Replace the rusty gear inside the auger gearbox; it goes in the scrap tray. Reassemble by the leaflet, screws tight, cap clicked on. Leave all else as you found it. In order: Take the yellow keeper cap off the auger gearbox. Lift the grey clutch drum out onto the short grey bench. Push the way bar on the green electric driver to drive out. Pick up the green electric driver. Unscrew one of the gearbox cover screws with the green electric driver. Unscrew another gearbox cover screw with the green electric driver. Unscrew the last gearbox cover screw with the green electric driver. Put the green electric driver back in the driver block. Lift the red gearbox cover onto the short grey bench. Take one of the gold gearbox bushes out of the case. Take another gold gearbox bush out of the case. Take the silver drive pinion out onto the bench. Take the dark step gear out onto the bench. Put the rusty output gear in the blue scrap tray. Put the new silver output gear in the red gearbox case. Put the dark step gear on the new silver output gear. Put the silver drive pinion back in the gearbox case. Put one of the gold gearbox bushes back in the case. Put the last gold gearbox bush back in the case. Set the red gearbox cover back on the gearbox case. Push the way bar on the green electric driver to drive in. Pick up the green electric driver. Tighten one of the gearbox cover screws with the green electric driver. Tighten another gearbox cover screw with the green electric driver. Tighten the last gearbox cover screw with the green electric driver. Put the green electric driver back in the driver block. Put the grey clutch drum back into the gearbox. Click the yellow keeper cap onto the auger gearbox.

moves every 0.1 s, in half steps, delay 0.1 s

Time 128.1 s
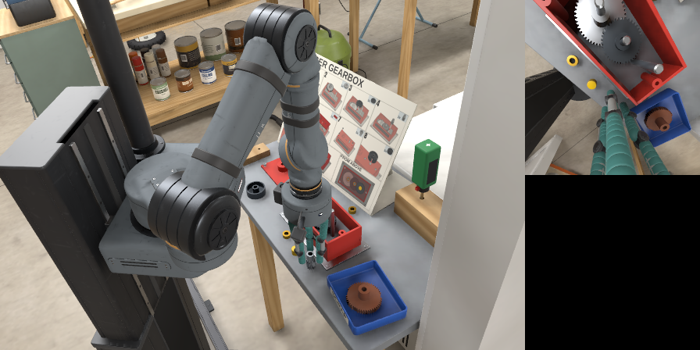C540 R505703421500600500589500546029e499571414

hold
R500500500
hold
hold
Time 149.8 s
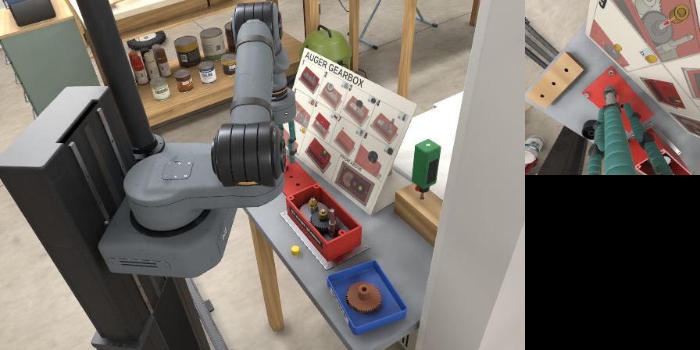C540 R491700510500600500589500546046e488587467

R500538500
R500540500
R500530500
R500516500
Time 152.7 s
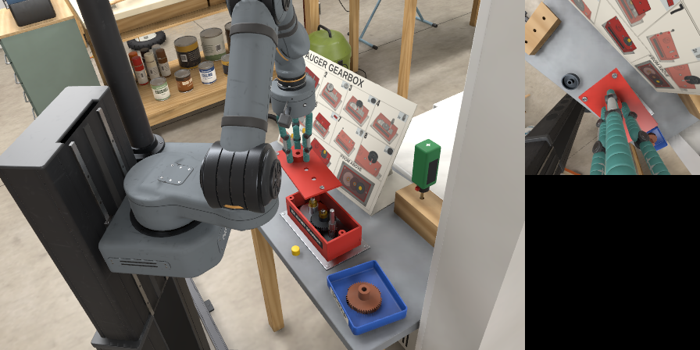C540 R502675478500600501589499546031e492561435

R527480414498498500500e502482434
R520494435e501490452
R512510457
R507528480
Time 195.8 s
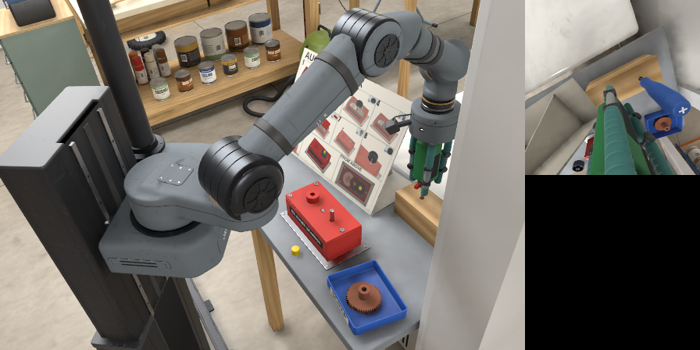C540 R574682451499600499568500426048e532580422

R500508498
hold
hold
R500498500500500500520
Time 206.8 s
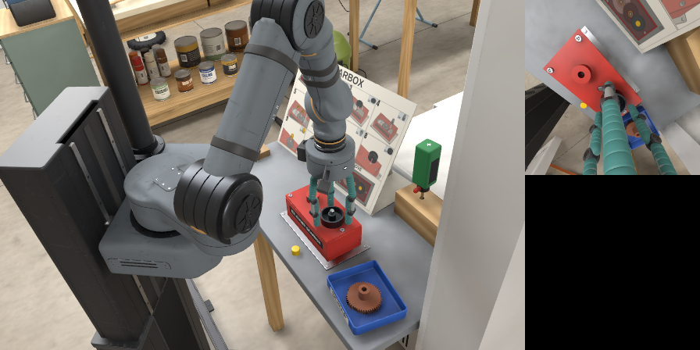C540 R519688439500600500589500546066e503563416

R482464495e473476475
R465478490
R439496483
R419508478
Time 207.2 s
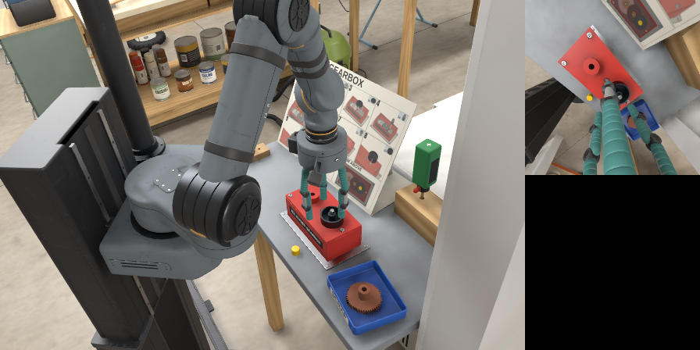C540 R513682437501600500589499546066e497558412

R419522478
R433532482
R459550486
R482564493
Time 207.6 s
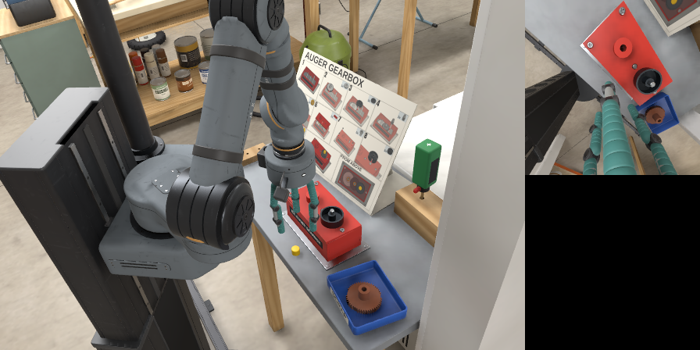C540 R497688432501600500589499546066e489558413

R494564498
R498552500
R500532500
R500514500
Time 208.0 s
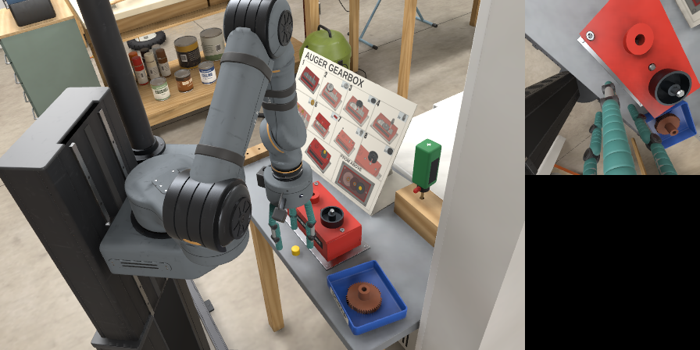C540 R496700432500600499589500546066e491568421

R500504500
hold
hold
R500520500500500500466
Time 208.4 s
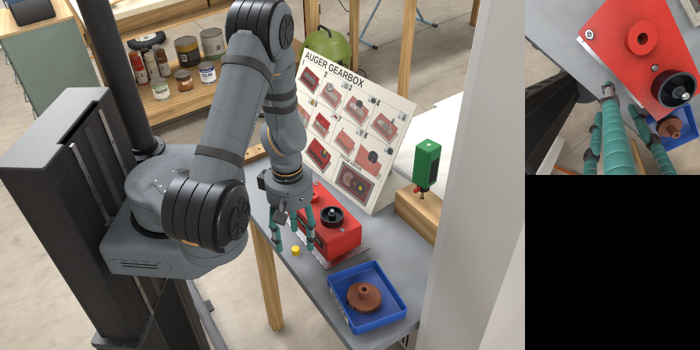C540 R496701432500600500589500546066e491570422

R500538500
R500538500e513534519
R500526500e515522521
R500514498e509512516
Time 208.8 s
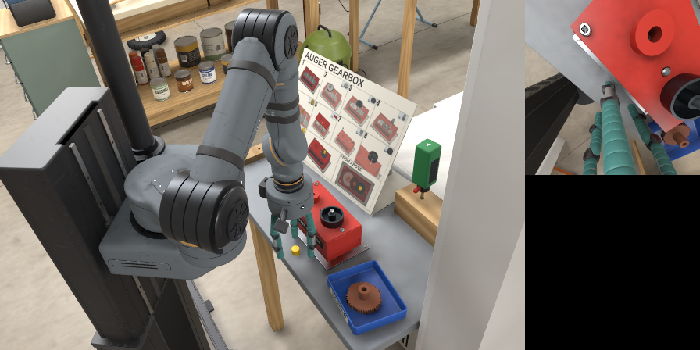C540 R496708432500600500589500546066e493576425

hold
R500500500
hold
hold
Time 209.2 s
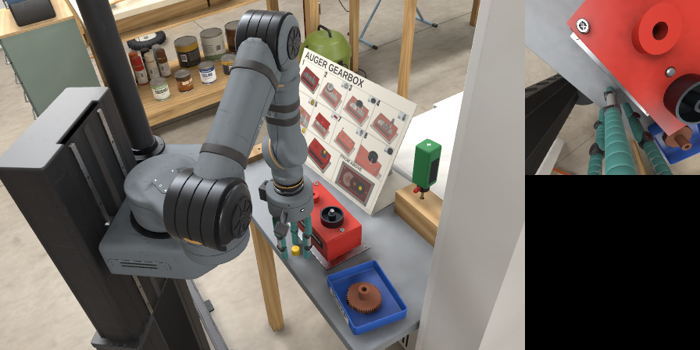C540 R496709432500600500589500546039e494577427

hold
hold
R500500500500500500468
R500500500
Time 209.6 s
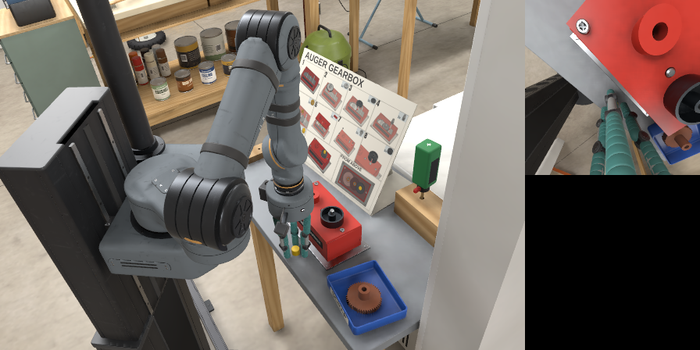C540 R496709432500600500589500546032e494577427

hold
hold
hold
hold
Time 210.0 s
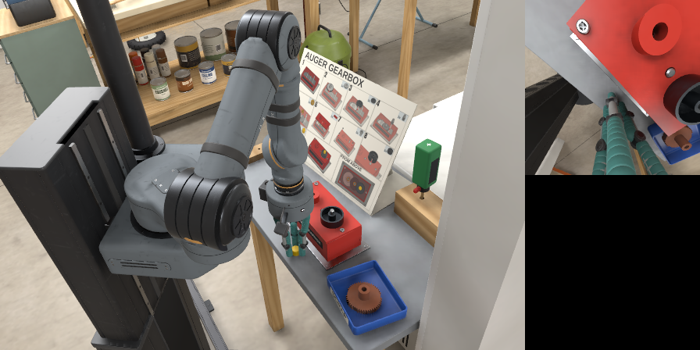C540 R496709432500600500589500546019e494577427

hold
hold
R500480500
R500458500
R500436500
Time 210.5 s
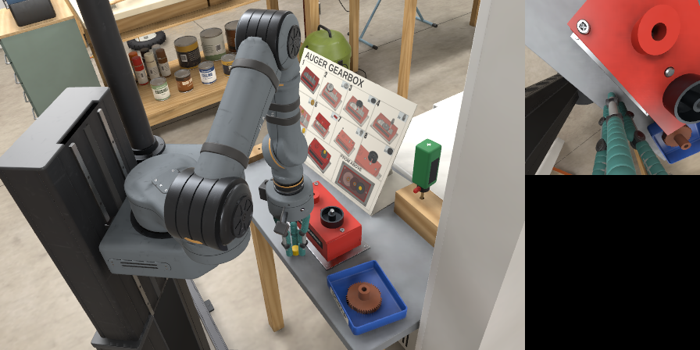C540 R496708432500600500589500546018e494576427

R500424502
R508424504
R520432507
R547438513
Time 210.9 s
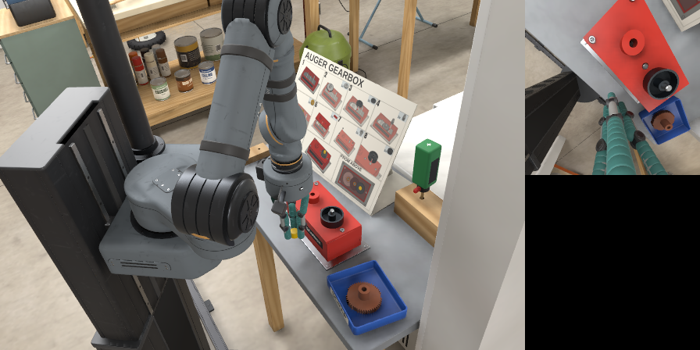C540 R497692432500600500589500546018e491562419

R571444520
R583454521
R579468522
R559492517
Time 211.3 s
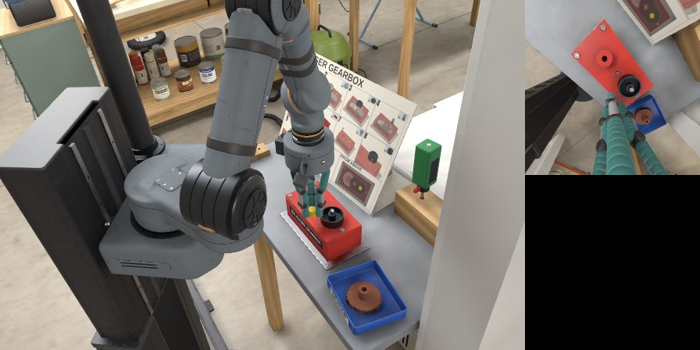C540 R510680436499600500589501546018e496555412

R535512510
R516514505
R508508502
hold
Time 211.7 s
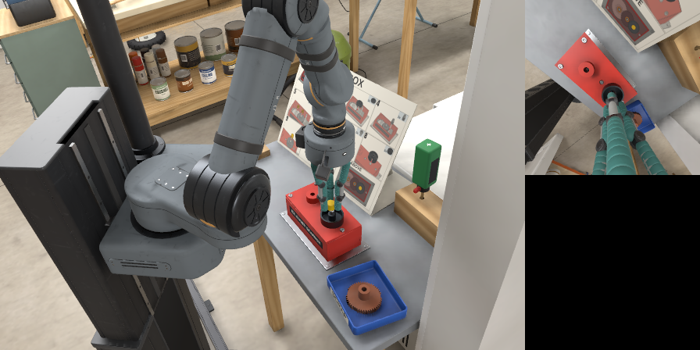C540 R518680438500600500589500546018e501557413

R500500500
hold
hold
R500506500
R500514500e500512502
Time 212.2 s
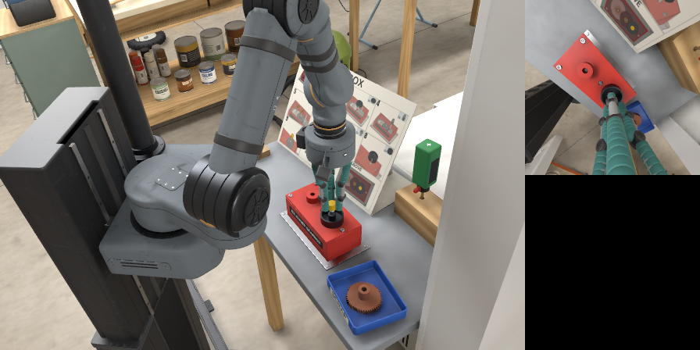C540 R519681438500600500589500546018e501557414

R500516502
R500512500
R500508500
hold
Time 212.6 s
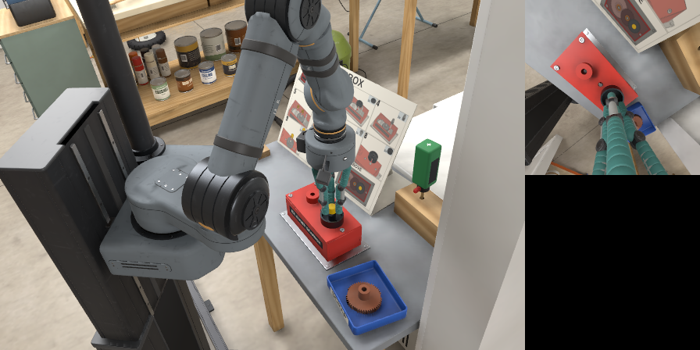C540 R519683438500600500589500546018e501559414

hold
hold
R500506500
R500512500
R500514500
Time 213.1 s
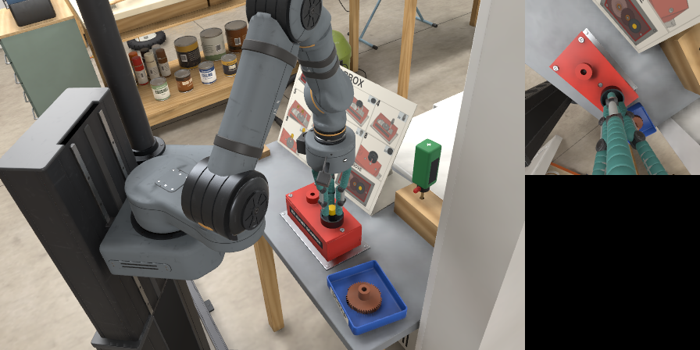C540 R519684438500600500589500546018e502560415

R500514502
R500516502
hold
hold
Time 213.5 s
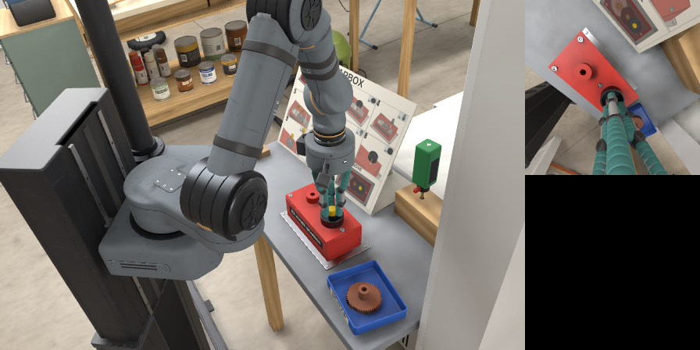C540 R519685438501600500589500546018e502560415

R500506502
R500498502
R500496502
hold
hold
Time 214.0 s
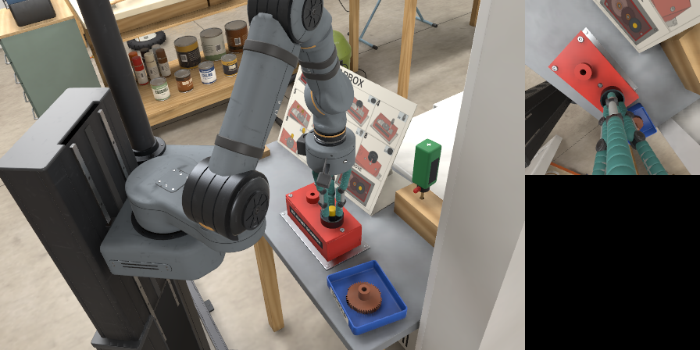C540 R519685438500600500589500546018e502560415

R500496502500500500513
hold
hold
R498500498
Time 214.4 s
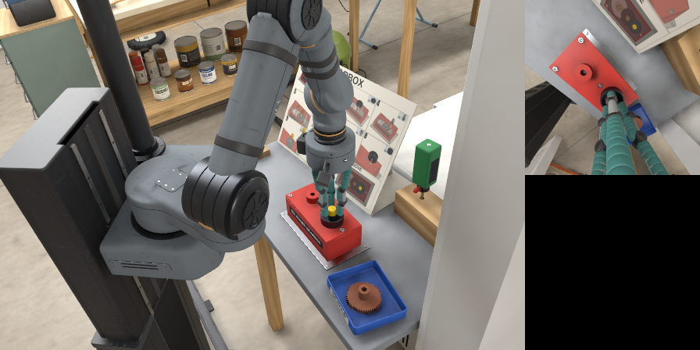C540 R519684439500600500589500546027e502560415

hold
hold
hold
hold
R502478500500500500538
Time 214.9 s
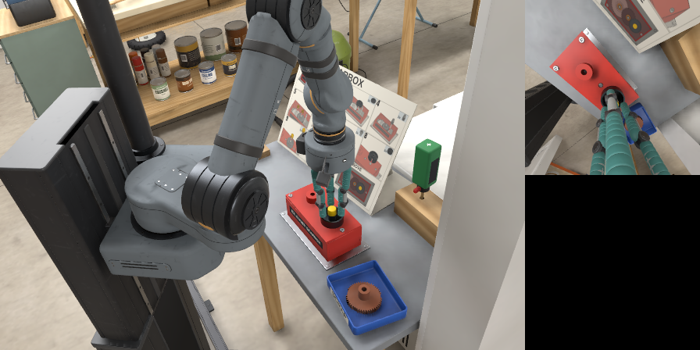C540 R519684439500600500589500546032e502560415

R500456500
R494438496
R486428493
R479422489
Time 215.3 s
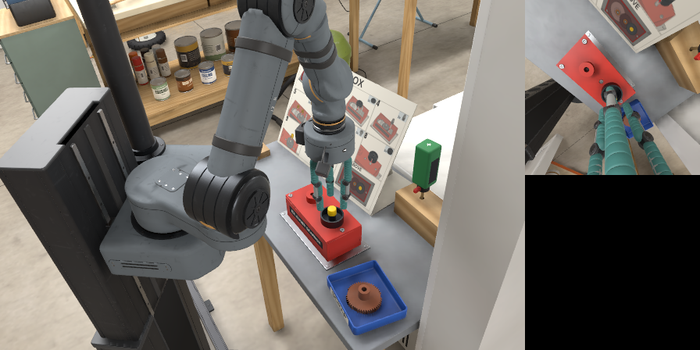C540 R518676438500600500589500546047e498554410

R475424487
R475436487
R479454491
R490476497
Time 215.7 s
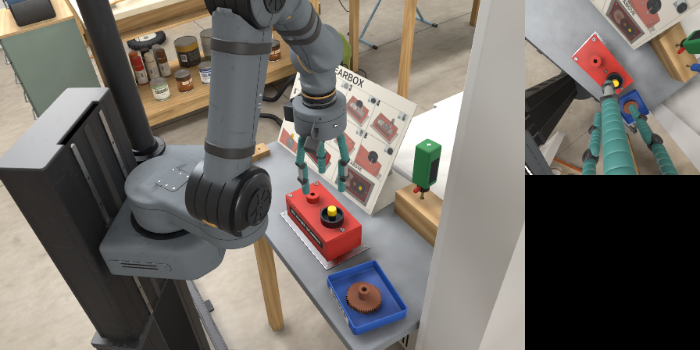C540 R513660436501600501589499546070e489546399

hold
hold
hold
hold
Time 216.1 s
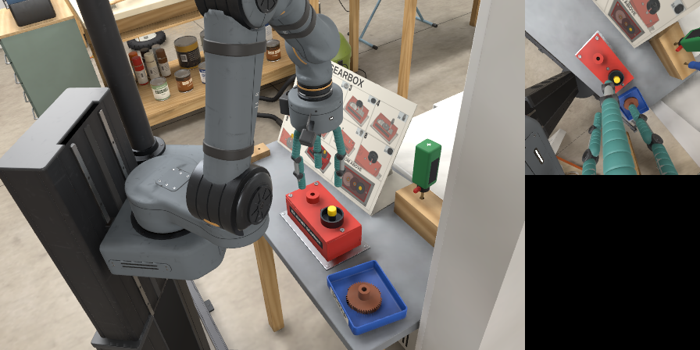C540 R512657435500600500589500546070e487545397

hold
hold
hold
hold
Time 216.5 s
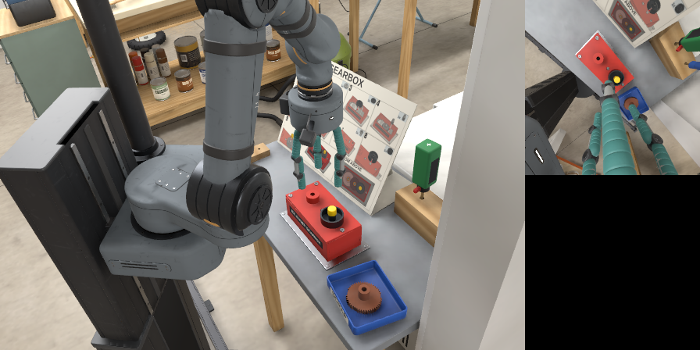C540 R512657435500600500589500546070e487545398

hold
hold
hold
hold
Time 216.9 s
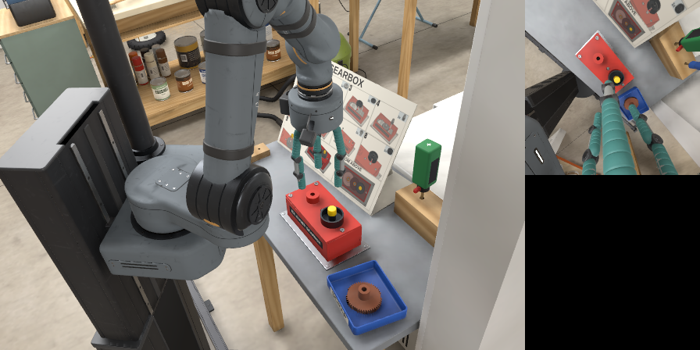C540 R512657435500600500589500546070e487545398

done
